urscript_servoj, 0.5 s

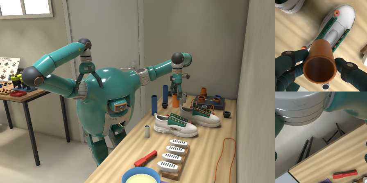R joints 140 85 -41 137 157 -106 12, 181 -200 344, 0 0 -100, 0 100 0, 126, tips 0 -75 146, 12 74 147, -12 74 147. L joints 114 95 -60 125 -63 101 38, 373 276 238, 0 0 -100, 92 -38 0, 36, tips 0 26 145, 12 -25 146, -12 -27 146. Torso joints 402. Base. Camera 1277 -635 710, -78 54 -32, 58 82 -3
servoj([2.4383, 1.4844, -0.7173, 2.3914, 2.7391, -1.8520, 0.2177]) # right
rq_move(0) # right
set_thumb([0.000, -0.075, 0.146]) # right
set_index([0.012, 0.074, 0.147]) # right
set_middle([-0.012, 0.074, 0.147]) # right
servoj([1.9906, 1.6665, -1.0540, 2.1859, -1.0926, 1.7580, 0.6638]) # left
rq_move(183) # left
set_thumb([0.000, 0.026, 0.145]) # left
set_index([0.012, -0.025, 0.146]) # left
set_middle([-0.012, -0.027, 0.146]) # left
set_torso([0.402])
set_base([0.000, 0.000, 0.0000])

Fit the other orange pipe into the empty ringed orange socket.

servoj([1.8768, 2.0757, -1.0513, 2.1746, -1.0689, 1.7526, 0.2354]) # left
rq_move(213) # left
set_thumb([0.000, 0.014, 0.141]) # left
set_index([0.012, -0.016, 0.143]) # left
set_middle([-0.012, -0.016, 0.144]) # left
set_base([0.000, 0.000, 0.0001])
